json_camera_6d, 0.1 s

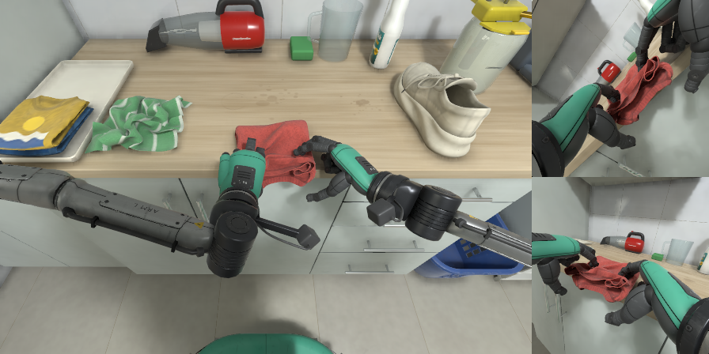R 83 -6 513, -65 22 73, -19 -97 12, 80, tips 15 -1 124, 24 94 126, 6 94 126, -10 40 66, -21 39 59. L -32 -2 514, -11 8 99, -15 98 -10, 81, tips 15 1 124, 24 -95 126, 6 -95 125, -10 -40 66, -21 -39 59. Base. Head 0 46. Camera 1291, 0 -60 -80
{"right": {"position": [0.083, -0.006, 0.513], "rotation": [-0.738, 0.062, -0.672, -0.194, -0.973, 0.124], "gripper": 0.080, "thumb": [0.015, -0.001, 0.124], "index": [0.024, 0.094, 0.126], "middle": [0.006, 0.094, 0.126], "ring": [-0.010, 0.040, 0.066], "little": [-0.021, 0.039, 0.059]}, "left": {"position": [-0.032, -0.002, 0.514], "rotation": [0.982, 0.162, 0.093, -0.153, 0.983, -0.099], "gripper": 0.081, "thumb": [0.015, 0.001, 0.124], "index": [0.024, -0.095, 0.126], "middle": [0.006, -0.095, 0.125], "ring": [-0.010, -0.040, 0.066], "little": [-0.021, -0.039, 0.059]}, "base": [0.000, 0.000, 0.000], "head": [0.001, 0.801]}

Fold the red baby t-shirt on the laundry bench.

{"right": {"position": [0.082, -0.007, 0.516], "rotation": [-0.734, 0.093, -0.673, -0.190, -0.979, 0.071], "gripper": 0.075, "thumb": [0.015, 0.001, 0.124], "index": [0.024, 0.092, 0.126], "middle": [0.006, 0.093, 0.126], "ring": [-0.010, 0.040, 0.066], "little": [-0.021, 0.039, 0.059]}, "left": {"position": [-0.032, -0.002, 0.517], "rotation": [0.984, 0.150, 0.097, -0.148, 0.989, -0.029], "gripper": 0.071, "thumb": [0.016, -0.009, 0.125], "index": [0.024, -0.092, 0.126], "middle": [0.006, -0.090, 0.125], "ring": [-0.010, -0.040, 0.064], "little": [-0.021, -0.039, 0.057]}, "base": [0.000, 0.000, 0.000], "head": [0.002, 0.801]}
